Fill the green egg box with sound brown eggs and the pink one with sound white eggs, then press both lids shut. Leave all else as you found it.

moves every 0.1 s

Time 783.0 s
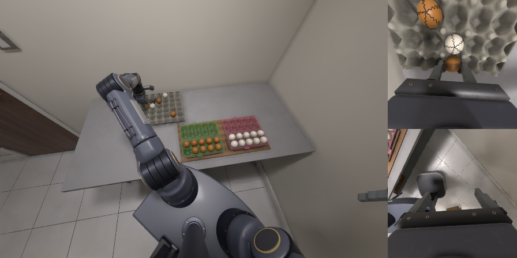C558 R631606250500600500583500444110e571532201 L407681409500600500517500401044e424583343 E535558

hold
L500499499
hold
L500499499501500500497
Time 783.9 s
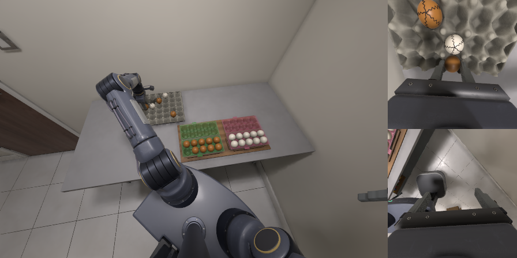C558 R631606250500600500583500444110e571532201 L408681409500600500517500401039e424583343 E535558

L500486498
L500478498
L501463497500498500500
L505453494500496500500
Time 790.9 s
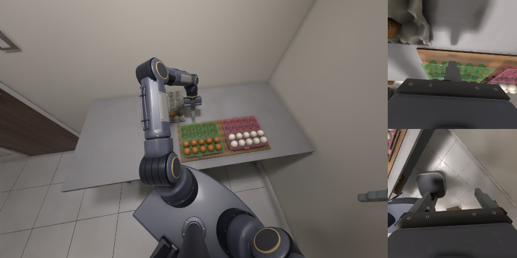C558 R631606250500600500583500444110e571532201 L496675383506591458599500515000e459575354 E535558

hold
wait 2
L500498498
hold
hold
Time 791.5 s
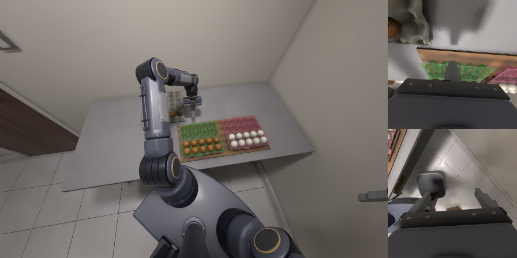C558 R631606250500600500583500444110e571532201 L496674383506591458599500515000e459574354 E535558

hold
L500506496
L500514492
L500520489500499500500
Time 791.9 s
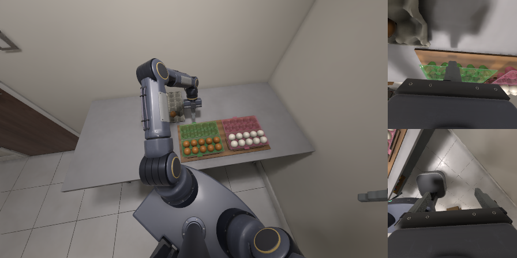C558 R631606250500600500583500444110e571532201 L496678381506591458599500515000e459575354 E535558

L501522489
L501521489
L500517490
L500509493
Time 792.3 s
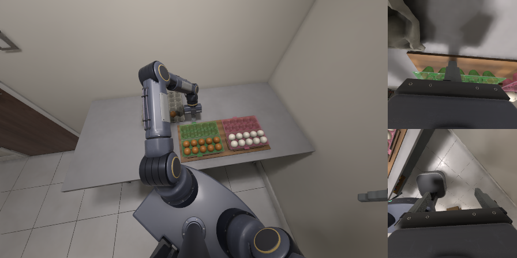C558 R631606250500600500583500444110e571532201 L496686377507591458599500516000e460578356 E535558

L500502495
L500493497
L500486498
L500478498
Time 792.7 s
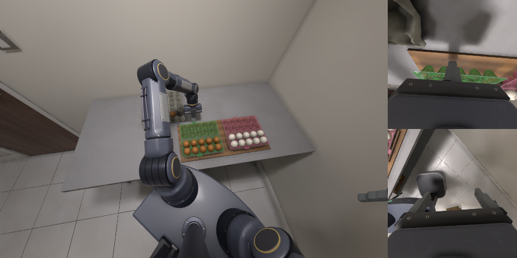C558 R631606250500600500583500444110e571532201 L497683376507591458599500516000e459577355 E535558

L501473496e494484491
L501467493
L501464490
L502462484501500500500
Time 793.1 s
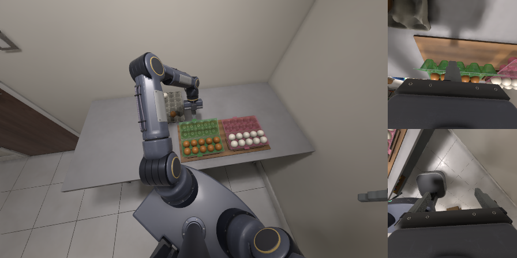C558 R631606250500600500583500444110e571532201 L497670373507591459599500516000e457568350 E535558

L503463478
L503467474504500500500
L504470471508500501500
L504476467512500502500
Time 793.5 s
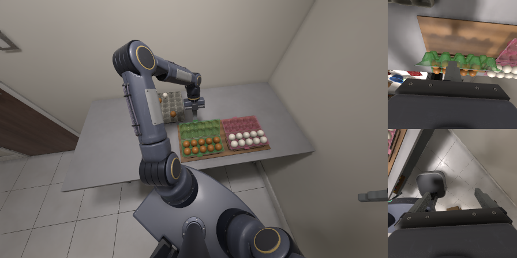C558 R631606250500600500583500444110e571532201 L499657362506594467599500516000e455554338 E535558

L505481464513500502500
L505487462513500502500
L505492461514500502500
L505498461514500502500
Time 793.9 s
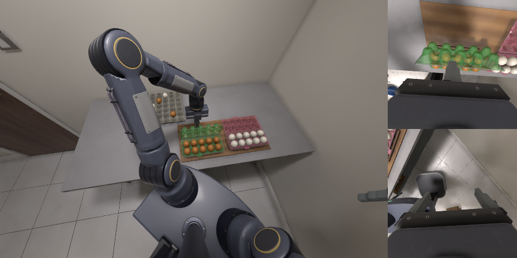C558 R631606250500600500583500444110e571532202 L501652347502599486599500516000e454541323 E535558

L505502462513500502500
L504505468510500501500
L503505479507500501500
L503504498504500500500
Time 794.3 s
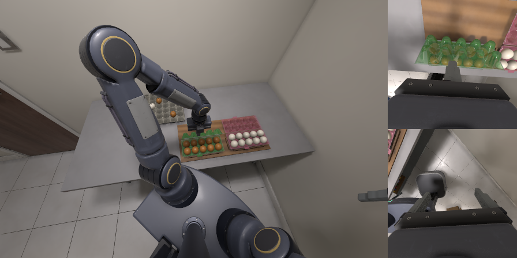C558 R631606250500600500583500444110e571532202 L503654336500600500599500516000e455537315 E535558

L505501516
L507500532
L509501539e506512523
L506508532
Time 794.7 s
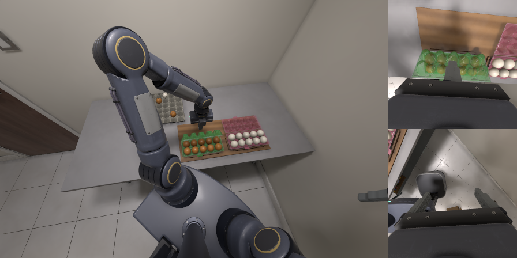C558 R631606250500600500583500444110e571532202 L507655349500600500599499516000e458540321 E535558

L502514519
L500510500
L502503485
L503501473
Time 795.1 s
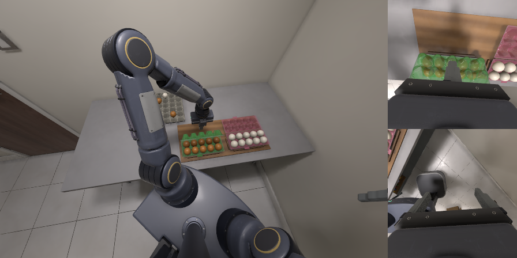C558 R631606250500600500583500444110e571532202 L507658348500600500599500516000e460542325 E535558

L504505467
L505512466
L505517467
L503519472
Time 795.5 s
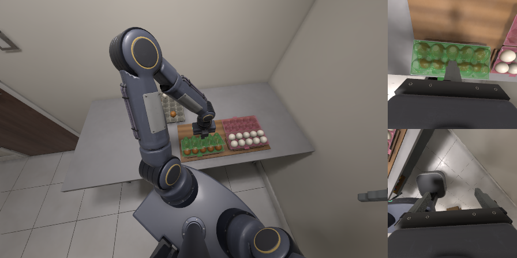C558 R631606250500600500583500444110e571532202 L510664335500600500599500516000e464541325 E535558

L502519477
L501516485
L501513491
L500511494
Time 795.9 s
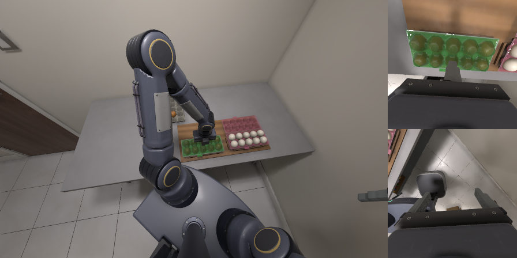C558 R631606250500600500583500444110e571532202 L511671329500600500599500516000e472543328 E535558

L500508495500500500500
L499504496
L499501498
hold
hold
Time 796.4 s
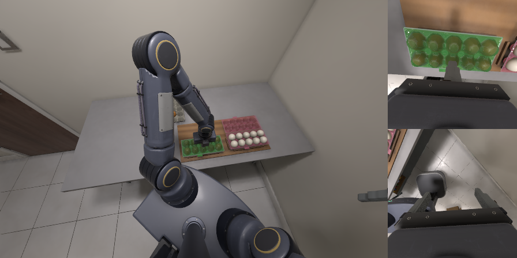C558 R631606250500600500583500444110e571532202 L511672328500600500599500516000e474544329 E535558

hold
hold
L499500500
L499500501
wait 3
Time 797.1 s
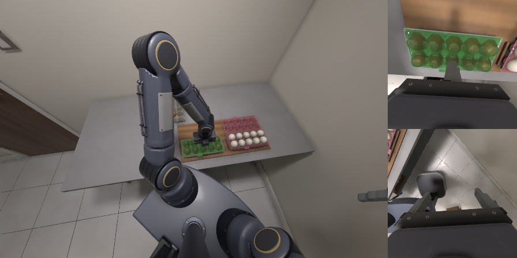C558 R631606250500600500583500444110e571532202 L511672329500600500599500516000e474544329 E535558

L499492499
L501483502
L511479513499500498500
L523481526497499495500
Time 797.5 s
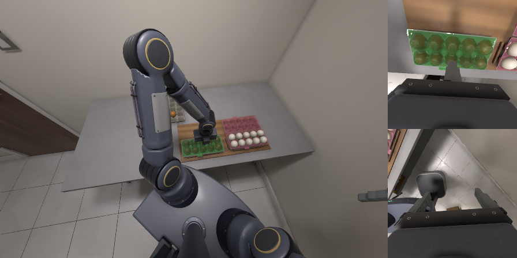C558 R631606250500600500583500444110e571532202 L512667331501600500599499516000e470542327 E535558

L532489536495499493500e489513518
L535496539494498491500e494520526
L536499541494498491500e499524529
L537499543495499491500
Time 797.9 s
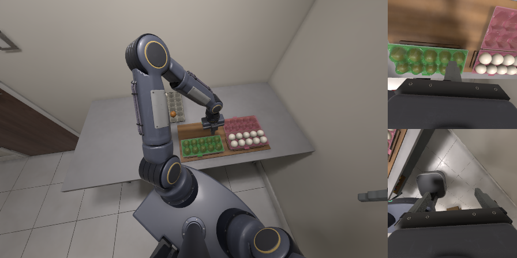C558 R631606250500600500583500444110e571532202 L526664347512599492598489519000e467550336 E535558

L537499542496499492500
L537499542496499492500
L537499542495498492500
L537499542495498492500
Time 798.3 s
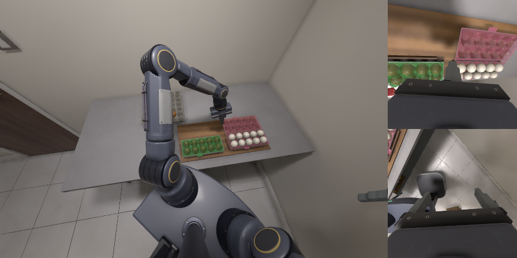C558 R631606250500600500583500444110e571532202 L542664365523596485596480522000e470562347 E535558

L537498542496499492500e513537524
L537498542496499492500
L536500542495498491500
L537502542494498490500
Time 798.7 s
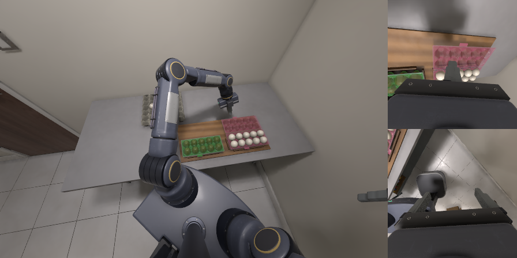C558 R631606250500600500583500444110e570532201 L557664383535591479592471525000e477578356 E535558

L532512537495498490500
L526522529496498492500
L516526517497499494500
L506521506499499496500
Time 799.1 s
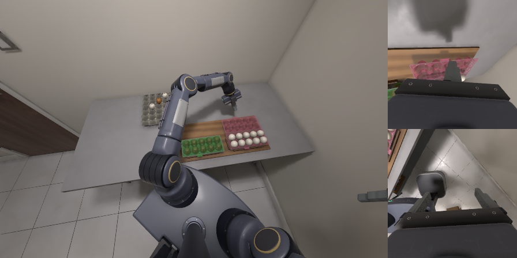C558 R630606250500600500583500444110e570532201 L568672395545585473588463529000e487596360 E535558

L500512501
L499503499
hold
L500499499500500500500
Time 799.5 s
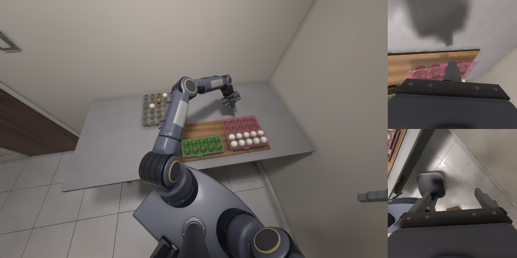C558 R630606250500600500583500444110e570532201 L568675395547584474587461530000e486599360 E535558

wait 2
L499499500
hold
L499502498
L499509495
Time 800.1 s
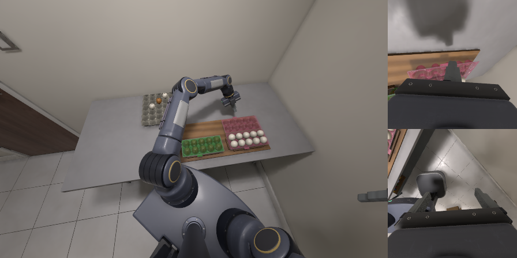C558 R630606250500600500583500444110e570532201 L568675395547584473587461530000e487599360 E535558

L500516493500500499500
L500521491
L500521491
L499519491
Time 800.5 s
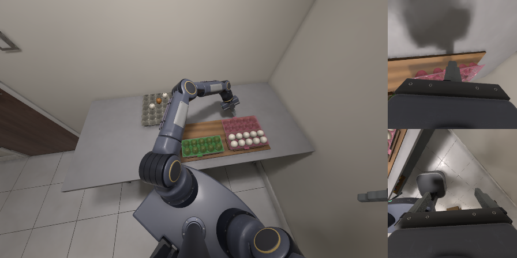C558 R630606250500600500583500444110e570532201 L568683392547584473587461530000e486602361 E535558

L499512493
L500506494
L500498496
L500489498
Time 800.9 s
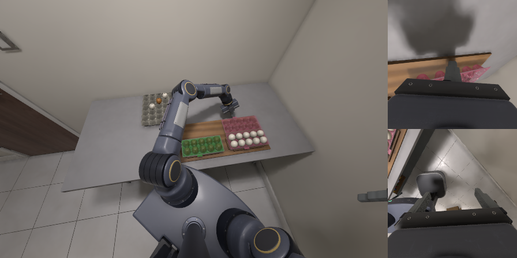C558 R630606250500600500583500444110e570532201 L569687390547584473587461530000e486603361 E535558

L500481498e495492500
L500476497e496487499
L500471494e494481497
L501464491
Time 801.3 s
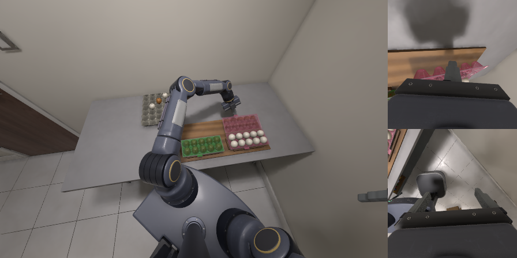C558 R630606250500600500583500444110e570532201 L569677389547584474587461530000e484597361 E535558

L501461486
L502462481
L503465477502501503500
L503469474504502506500
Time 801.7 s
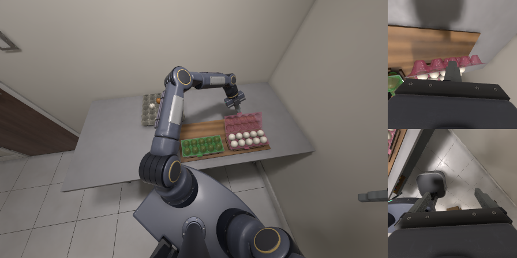C558 R631606250500600500583500444110e570532201 L570662382546585474587461529000e481584357 E535558

L502475472506503509500
L502481472507503511500
L503485471508503512500
L503489469508503513500
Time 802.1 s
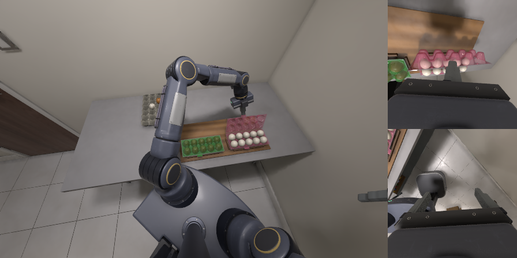C558 R631606250500600500583500444110e570532201 L571654371532593481593472523000e487570350 E535558

L502492468508503513500
L502495468508502513500
L503499468508501512500e524487481
L503503468508501512500e526491481
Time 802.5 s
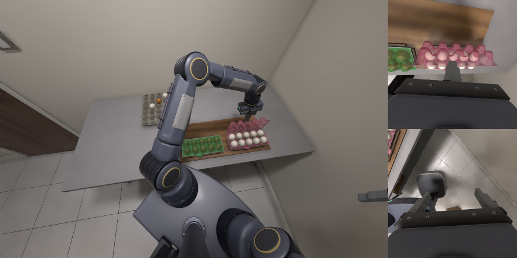C558 R631606250500600500583500444110e570532201 L573652358514599491598488518000e496562341 E535558

L502505472508501511500e525495482
L501505479506501509500e521497485
L501504491503500506500
L503501508
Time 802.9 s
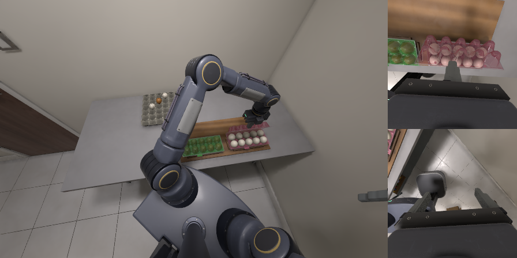C558 R630606250500600500583500444110e570532202 L574654350501600500599499516000e505560336 E535558

L505500524
L508500538500500500500
L507505538
L503512526
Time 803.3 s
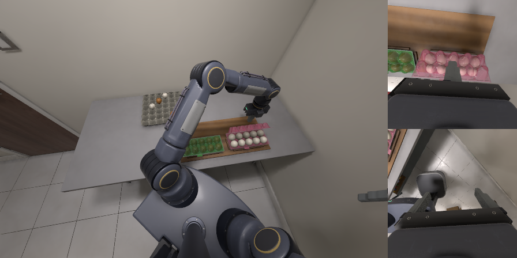C558 R631606250500600500583500444110e570532201 L577655362500600499599500516000e508567339 E535558

L500513509
L501506493
L503501479
L504502469
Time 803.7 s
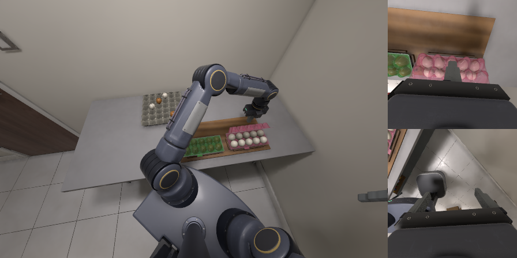C558 R630606250500600500583500444110e570532201 L578659361500600500599500516000e510569339 E535558

L504508465
L504514466e507499494
L503518471
L502520474
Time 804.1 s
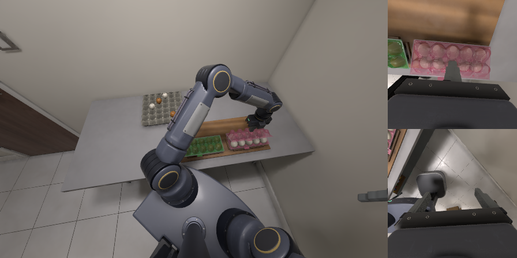C558 R630606250500600500583500444110e570532202 L581664348500600500599500516000e513567336 E535558

L501517482
L501514488
L500512492
L499510495
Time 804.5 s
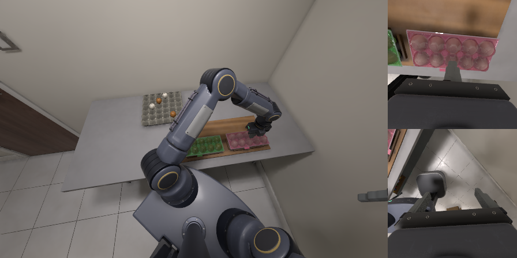C558 R630606250500600500583500444110e570532202 L581671342500600500599500516000e516569335 E535558

L499506497
hold
hold
hold
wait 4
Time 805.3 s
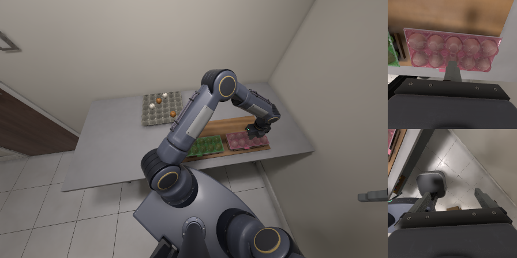C558 R630606250500600500583500444110e570532202 L582672341500600500599500516000e517570335 E535558

L498490499500500500540
L498480499500500500540
L499467500500500500540
L499459500500500500540
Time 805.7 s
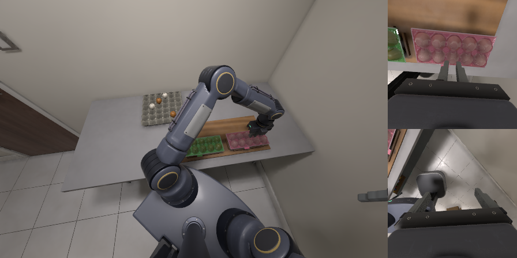C558 R630606250500600500583500444110e570532202 L581663342500600500599500516025e514566333 E535558

L499454500500500499540e486482495
L499454499500501500540e487484495
L498454500500500500540e489486494
L499454500500500500540e490486493
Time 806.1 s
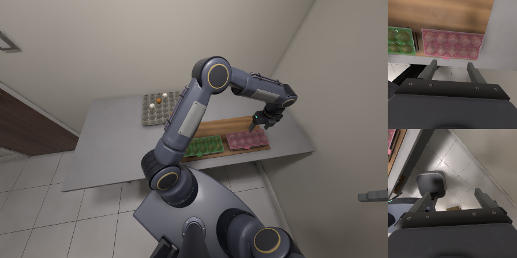C558 R630606250500600500583500444110e570532202 L581644341501600500599499516083e509558331 E535558

L499464500500500500535
L499475500
L499486499
hold
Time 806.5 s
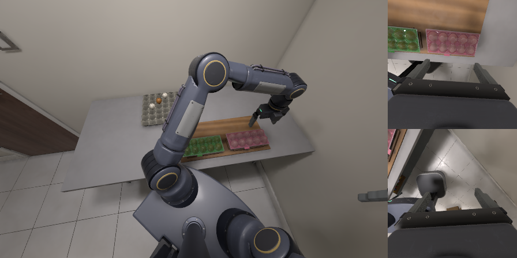C558 R631606250500600500583500444110e570532202 L581635341500600500599500516110e506555329 E535558

hold
hold
hold
hold
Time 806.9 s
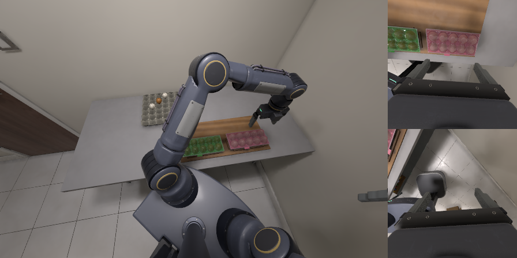C558 R630606250500600500583500444110e570532202 L581635341500600500599500516110e507555329 E535558

hold
hold
hold
hold
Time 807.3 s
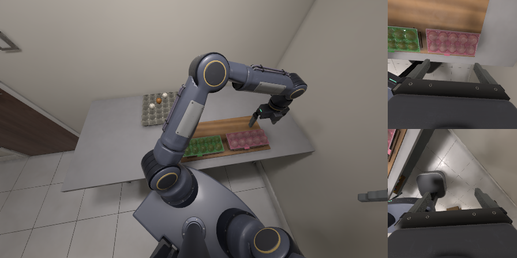C558 R630606250500600500583500444110e570532202 L581635341500600500599500516110e507555329 E535558

done
